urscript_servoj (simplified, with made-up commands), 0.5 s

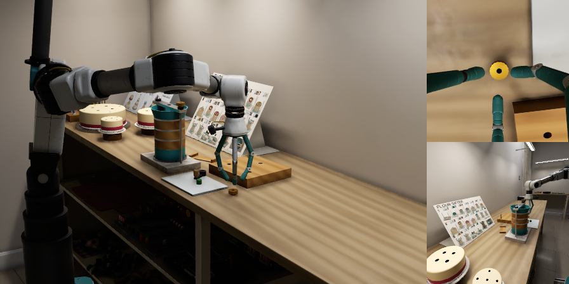R joints 118 46 -118 113 97 -73 -10, 584 -211 54, 1 0 -100, 31 95 0, 40, tips 0 -27 199, 23 13 199, -23 13 200. Torso joints 252. Base. Camera 4 -1943 674, 27 93 -26, 96 -28 0
servoj([2.0555, 0.8115, -2.0529, 1.9746, 1.7011, -1.2802, -0.1740])
rq_move(196)
set_thumb([0.000, -0.027, 0.199])
set_index([0.023, 0.013, 0.199])
set_middle([-0.023, 0.013, 0.200])
set_torso([0.252])
set_base([0.000, 0.000, 0.0000])

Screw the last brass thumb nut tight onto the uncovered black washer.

servoj([2.0193, 0.7967, -2.1015, 1.9727, 1.6593, -1.2149, -0.1590])
rq_move(201)
set_thumb([0.000, -0.025, 0.199])
set_index([0.021, 0.012, 0.199])
set_middle([-0.020, 0.012, 0.200])
set_torso([0.248])
set_base([0.000, 0.000, 0.0002])
